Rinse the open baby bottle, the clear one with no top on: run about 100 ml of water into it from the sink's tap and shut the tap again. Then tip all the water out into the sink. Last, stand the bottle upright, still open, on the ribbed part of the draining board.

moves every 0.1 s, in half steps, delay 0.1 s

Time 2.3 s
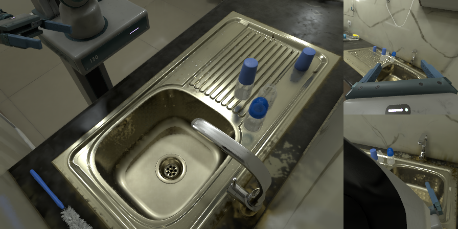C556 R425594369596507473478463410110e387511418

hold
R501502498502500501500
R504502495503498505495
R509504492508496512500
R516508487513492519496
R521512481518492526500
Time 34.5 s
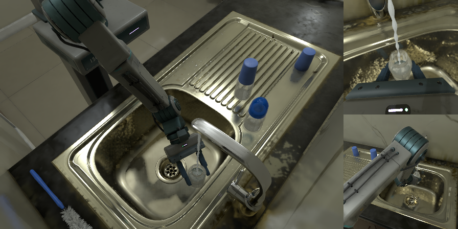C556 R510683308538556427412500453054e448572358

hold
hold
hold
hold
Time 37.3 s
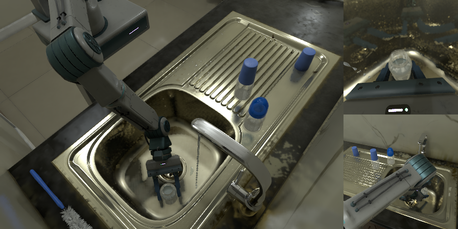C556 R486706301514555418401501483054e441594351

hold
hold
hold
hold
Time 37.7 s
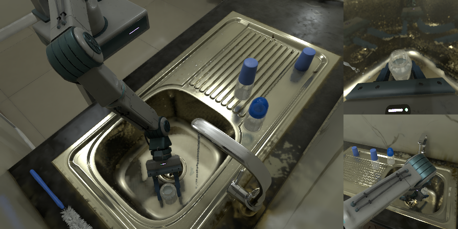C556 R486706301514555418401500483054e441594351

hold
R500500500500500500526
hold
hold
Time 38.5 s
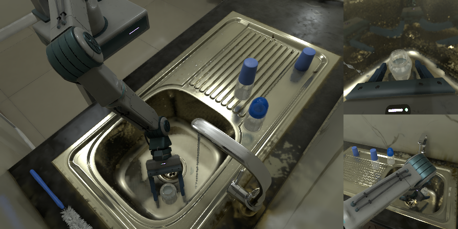C556 R486706301514556418401500483080e441594351

R495458530
R495436540
R496416547500502500500
R501408545502506501495
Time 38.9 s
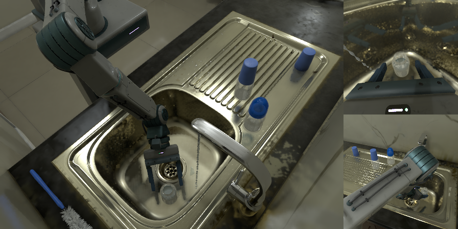C556 R485695308514556418401500483080e440585352

R507402538504510501500
R512400532506514500492
R518398526506516500500
R522398524506518502495
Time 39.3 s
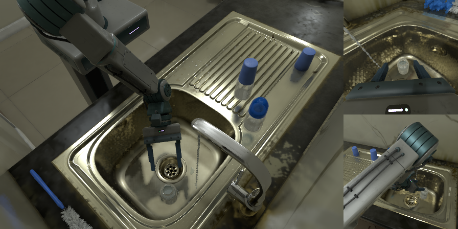C556 R486675316508558419400500491070e439566357

R526400522504518501500
R530400520504516501494
R537402516503516500500
R546404511501516498494
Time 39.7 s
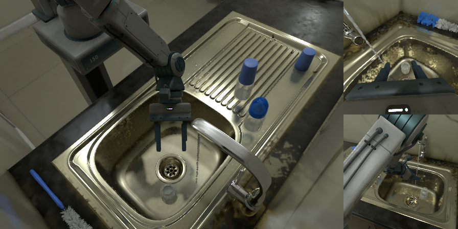C556 R492654321498561421400499503059e441549367

R556410506498514499500
R565416501497512500494
R575426493493510502500
R583436487492508503493
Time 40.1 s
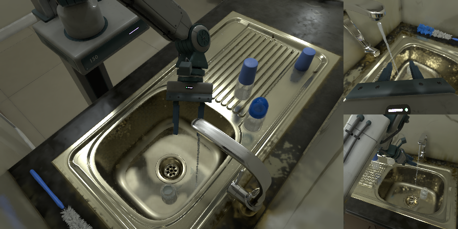C556 R504635322490560421401500512047e445541375

R589448479490506505500
R593460472491502508494e562546501
R589480461493496518500
R579498454498490524497
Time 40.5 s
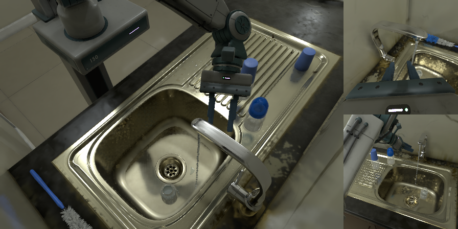C556 R523625317485555418401496515034e456546377

R559518453502486528500
R536536452504484530500
R513558445503486521500
R501570443502490513500
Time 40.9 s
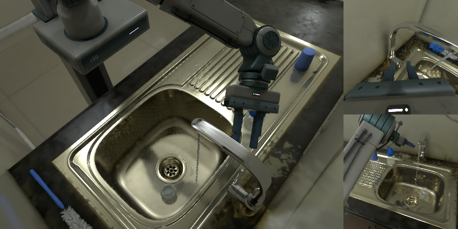C556 R534630307481553417403476506031e468560376

R492566451
R491554461500498503497
R492538472
R494526482
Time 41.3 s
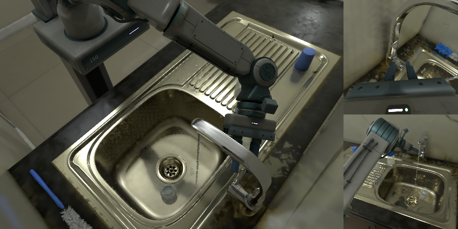C556 R533642298481553417404472503028e470571373

R497512492
hold
R500500500
hold
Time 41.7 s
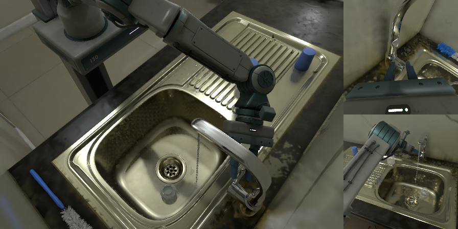C556 R533645296481553417404472503028e471574372

hold
hold
hold
R500500500500500500480
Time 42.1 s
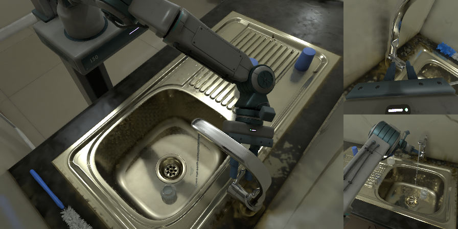C556 R533645295482553417404472503028e471574372

hold
hold
hold
R501500498498502493500
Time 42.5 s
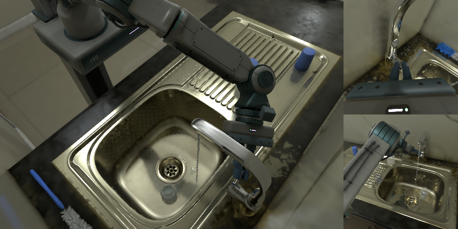C556 R533645295481553417404471503010e471574372

R498496496496508483497
R495494493495512478505
R492494491494512474500
R492494488492514472500
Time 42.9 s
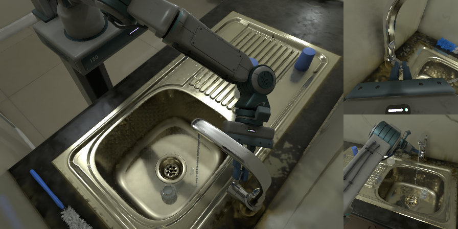C556 R532644295481554418402482511010e470574371

R489494485494514474500
R487494484492514475500
R484494481491512477500
R486498483493510481500
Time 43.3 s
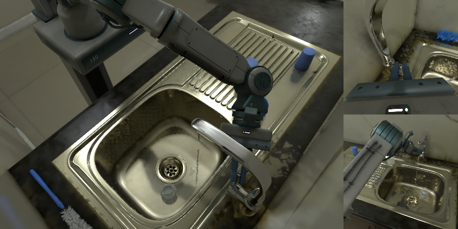C556 R530643292481554418402500522010e468573370

R489500485496508486500
R491500489498506490500
hold
hold
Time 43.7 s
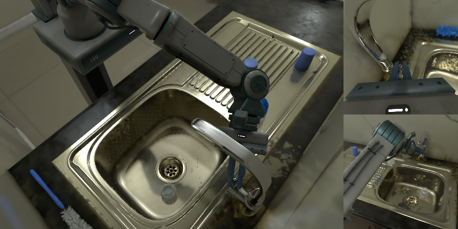C556 R528643290482553417404509527009e466572369

hold
R498502499500500500521
hold
hold
